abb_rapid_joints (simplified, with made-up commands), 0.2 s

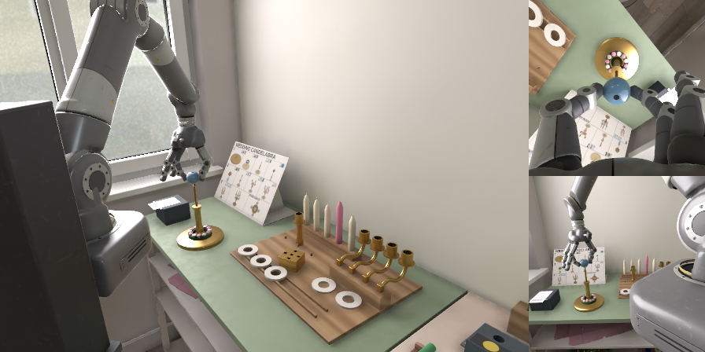R joints 7 32 8 97 -22 62 -98, 619 -9 1013, -3 0 -100, 9 100 -1, 41, tips 0 -34 175, 30 99 175, 0 31 178, -30 95 176. Torso joints 810. Base. Camera -496 -482 1405, 93 18 -33, 18 -98 -5
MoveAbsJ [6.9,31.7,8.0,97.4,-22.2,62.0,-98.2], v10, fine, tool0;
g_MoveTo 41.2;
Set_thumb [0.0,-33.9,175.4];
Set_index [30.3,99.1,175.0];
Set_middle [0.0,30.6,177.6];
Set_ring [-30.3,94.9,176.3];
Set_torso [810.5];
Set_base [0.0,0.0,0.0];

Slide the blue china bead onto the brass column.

MoveAbsJ [6.9,32.2,8.0,97.5,-22.1,61.2,-97.9], v30, fine, tool0;
g_MoveTo 26.7;
Set_thumb [0.0,-23.0,172.2];
Set_index [30.3,98.9,175.2];
Set_middle [0.0,13.5,172.6];
Set_ring [-30.3,94.8,176.4];
Set_base [0.1,0.0,0.0];
